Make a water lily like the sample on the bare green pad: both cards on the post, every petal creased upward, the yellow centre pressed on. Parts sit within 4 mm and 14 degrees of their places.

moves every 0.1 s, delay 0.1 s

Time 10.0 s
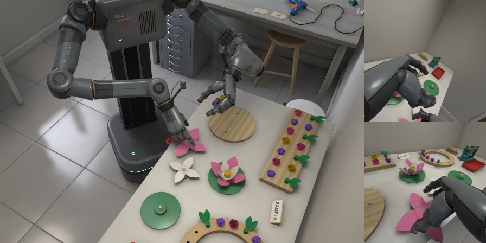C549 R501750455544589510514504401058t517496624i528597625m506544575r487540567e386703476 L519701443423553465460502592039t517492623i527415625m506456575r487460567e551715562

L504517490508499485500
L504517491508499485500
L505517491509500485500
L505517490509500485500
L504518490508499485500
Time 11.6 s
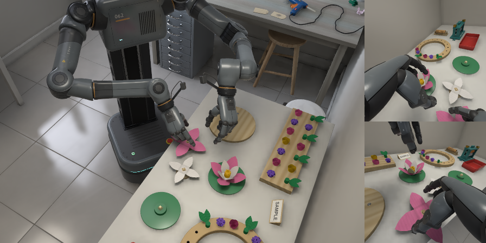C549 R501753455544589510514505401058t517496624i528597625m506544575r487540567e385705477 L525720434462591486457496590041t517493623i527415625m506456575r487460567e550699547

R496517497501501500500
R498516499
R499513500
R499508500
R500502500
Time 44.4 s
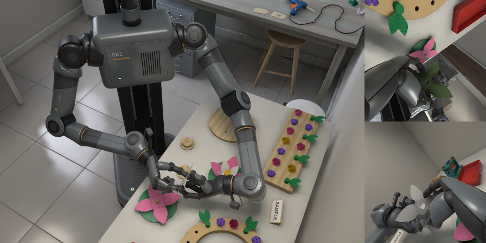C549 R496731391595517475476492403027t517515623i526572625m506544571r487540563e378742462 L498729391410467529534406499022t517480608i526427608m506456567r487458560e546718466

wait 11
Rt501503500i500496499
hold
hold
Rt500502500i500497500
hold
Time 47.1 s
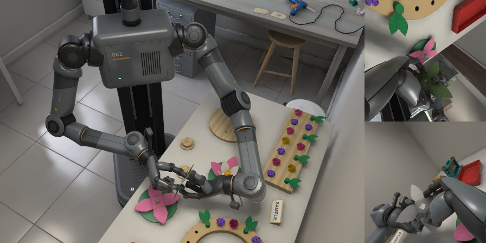C549 R496731391595517475476492403021t517519624i525568625m506544571r487540563e378742462 L498729391410467529534406499023t517480608i526427608m506456567r487458560e546718466

Rt500499500m500500501
hold
Ri500498500
Ri500499500r500500501
Rt500497500i500505500m500500501
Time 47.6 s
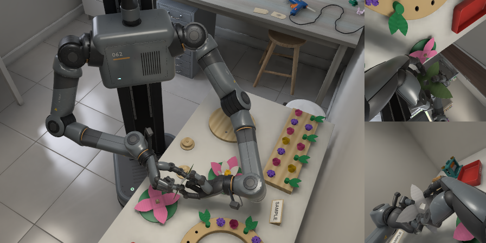C549 R496731391595517475476492403022t517518623i526569625m506544572r487540564e378742462 L498729391410467529534406499023t517480608i526427608m506456567r487458560e546718466

Rt500493500i501512500m500500502r500500502
Rt500492500i501513500m500500502r500500502
Rt500493500i501510500m500500502
Rt500497500i500504500
hold
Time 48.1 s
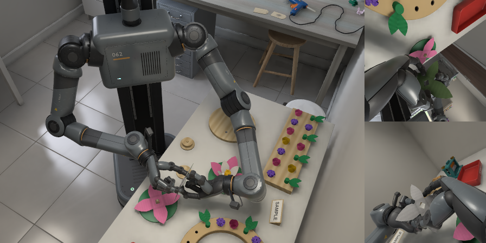C549 R496731391595517475476492403038t517509623i527583625m506544575r487540567e378742462 L498729391410467529534406499022t517480608i526427608m506456567r487458560e546718466

hold
R500500500500501500500
R501500501499503500500e508507510
R501501502498504500500e512510516
R501501502498505499500
R501501501e510507512
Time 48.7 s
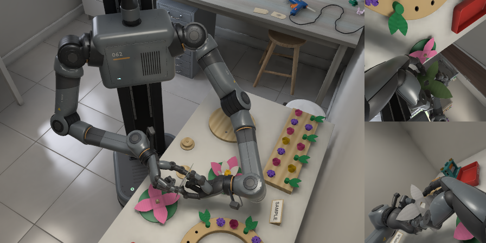C549 R496731391594516469470490405038t517509623i527583625m506544575r487540567e382745467 L498729391410467529534406499022t517480608i526427608m506456567r487458560e546718466

R501500500499501500500 L500500500
R500500500
hold
hold
R500500500t500507500i499495500
Rt500512500i499490500
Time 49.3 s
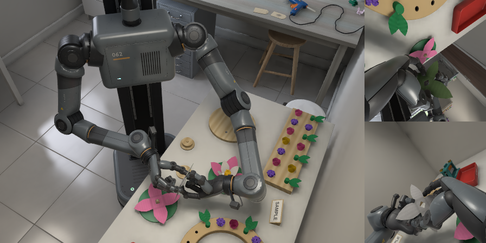C549 R496732391593515468469489405036t517510623i527582625m506544575r487540567e383746469 L498729391410467529534406499022t517480608i526427608m506456567r487458560e546718466

Rt500502500i500499500
Rt500501500i500499500m500500499r500500499
Rt500502500i500499500m500500498r500500498
Rm500500497
Rr500500498
Rt500503500i500498500
hold
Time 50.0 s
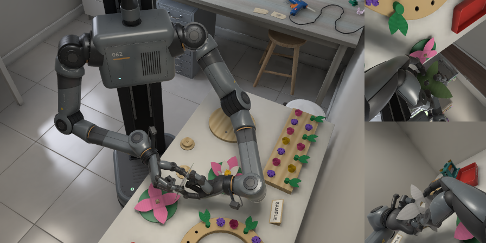C549 R496732391593515468469489405028t517517624i526577625m506544572r487540564e383746469 L498729391410467529534406499022t518480608i526427608m506456567r487458560e546718466

Ri500498499
Rt500503499i500497499
hold
Rt500503500
Lt500498500i500502500
Lt500502503i500497504m500500503r500501503
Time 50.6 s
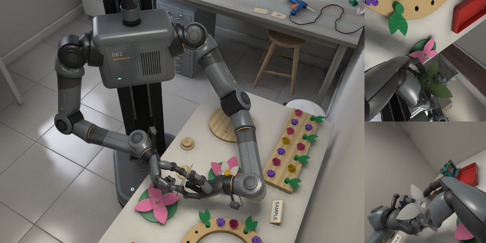C549 R496732391593515468469489405027t517517624i526576625m506544572r487540564e383746469 L498729391410467529534406499022t518480608i526427609m506456567r487458560e546718466

Lt500508505i501493506m500500506r500501505
Lt500509505i501491506m500500506r500501506
Lt500508504i501492504m500500505
Rt500502499 Li500496501m500500502
Ri500499500 L503501499i500499500
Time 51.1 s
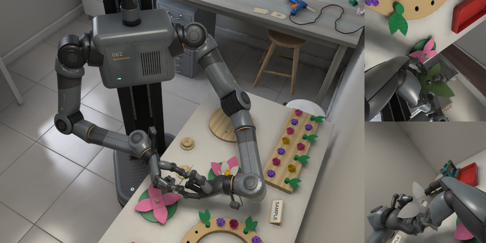C549 R496732391593515468469489405024t517519624i526574625m506544572r487540564e383746469 L498729391410467529534406499037t517490614i527416616m506456575r487460566e546718466

L508503497
Rt500501500 L513505495
L518508492
L520508491
L520508491
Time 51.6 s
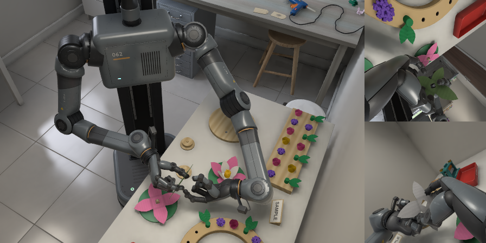C549 R496732391593515468469489405023t517520623i526574625m506544572r487540564e383746469 L506733388410467529534406499038t517491614i527417616m506456575r487460566e544714461

L515506494
L507502498
hold
hold
L500500500
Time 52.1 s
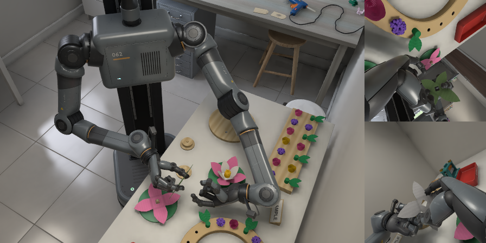C549 R496732391593515468469489405023t517520623i526574625m506544572r487540564e383746469 L510734386410467529534406499038t517491614i527417616m506456575r487460566e542711458

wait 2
Li500499501
Lt499504504i500494505
Lt499512508i501486509
Lt500518507i501485507
Lt500517503i501489503
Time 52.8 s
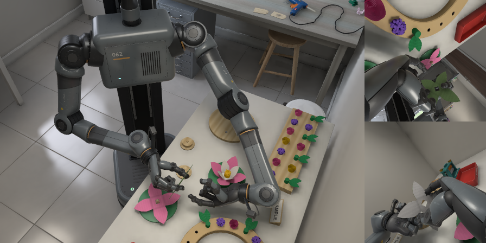C549 R496732391593515468469489405023t517520623i526574625m506544572r487540564e383746469 L510734386410467529534406499057t516502622i528402624m506456575r487460566e542711458

Li501493499
hold
hold
hold
R498501500501499503500 L500500503496500498500
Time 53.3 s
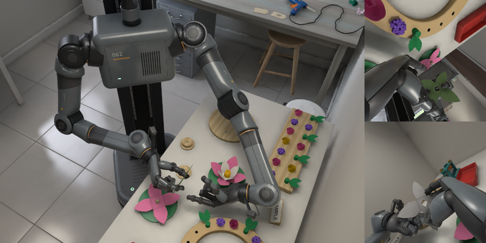C549 R496732391593515468469489405023t517520623i526574625m506544572r487540564e383746469 L510734386410467529534406499068t516512622i529399625m506456575r487460566e542711458

R496502499501498507500 L501500507492501495500
R494503499502497511500 L501500511489502493500
R492504499502496514500 L501500513487502492500
R491505499502495516500 L501501514485502491500
R491505499503495516500 L501500515484502490500
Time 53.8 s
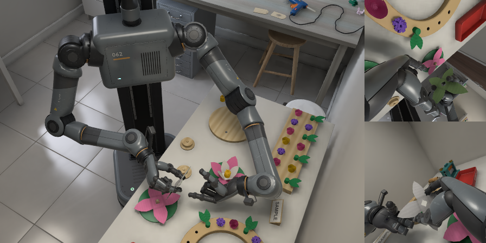C549 R493735391590536475478487403023t517520623i526574625m506544572r487540564e375740460 L510735392408487537521404519068t516512622i529399625m506456575r487460566e552714468

R492505499503495516500e482475472 L502500515485502490500
R492505499503495517500 L502500515485502491500
R492506498503495517500 L501500515485502491500
R492506498503495516500 L501501516485502491500
R492505499502495516500 L501500516485502491500
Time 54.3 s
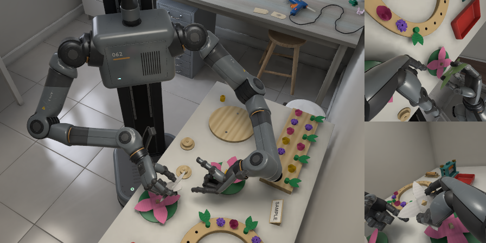C549 R488739390576563485492487401023t517520623i526574625m506544572r487540564e368727446 L511736401410516540504411546068t516512622i529399625m506456575r487460566e562714482

R492505499502495517500 L501500516485502490500
R492505499503495516500e496475480 L501500515485502490500e511500525
R492506499503495516500 L501500515485502491500e510500525
R492507499503495516500 L500500516485502491500
R492507499503494516500 L500500516485502491500
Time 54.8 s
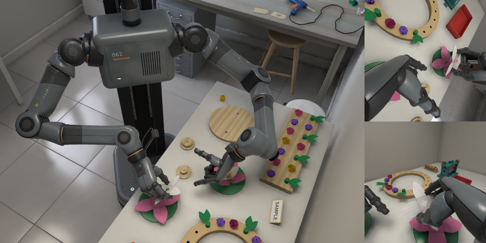C549 R482743390554584495505491401023t517520623i526574625m506544572r487540564e367715436 L511738409417544534491428569068t516512622i529399625m506456575r487460566e569713496

R492507499503494516500 L501501516485502491500
R491508498503495517500 L500501516485502491500
R490510498502496516500 L500501516485502491500
R489511499502496515500t501501500 L501501516486502491500
R489512499502496512500 L500500513489502493500
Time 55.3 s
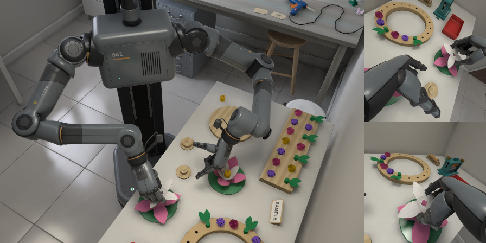C549 R476749389527596503516499401023t517520623i526574625m506544572r487540564e369707430 L512739418428566521483453587068t516512622i529399625m506456575r487460566e574709512

R490510499501497508500 L499500509492502495500
R494506499501499504500t500501500 L500500504496501497500
hold
hold
hold
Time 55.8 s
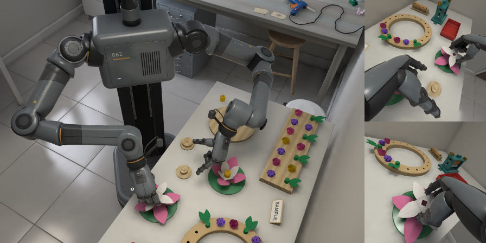C549 R473752389519598506518502402023t517519623i526574625m506544572r487540564e369706430 L512739420432571517482461590068t516512622i529399625m506456575r487460566e574707516

R500507501e500500500
R500514501499499499500
R500515500
R500512500
R500506500
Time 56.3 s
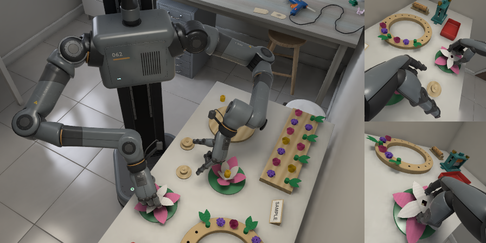C549 R473758389520598505519501402023t517519623i526574625m506544572r487540564e369708431 L512739420432571517482461590068t516512622i529399625m506456575r487460566e574707516

R500502500t500499500i500501500
Rt500498500i500502500
Rt500497500i500503500
Rt500497500i500504500
Rt500493500i501507500
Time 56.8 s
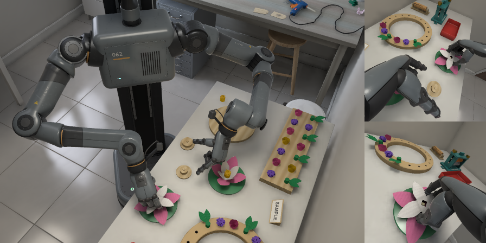C549 R473758389520598505519501402027t517517623i526576624m506544572r487540564e369708431 L512739420432571517482461590068t516512622i529399625m506456575r487460566e574707516

Rt500492500i501508500m500500502r500500502
Rt500492500i501507501
Rt500497500i501505501m500500502r500500502
hold
Rt500501500i500499500m500500501r500500501
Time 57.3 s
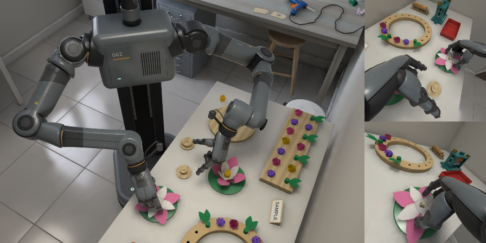C549 R473758389520598505519501402040t517509623i527586625m506544574r487540566e369708431 L512739420432571517482461590068t516512622i529399625m506456575r487460566e574707516

Rt500504500i500499500
Rm500500499r500500499
Ri500499500m500500498r500500498
hold
R500498500t500503500i500497500
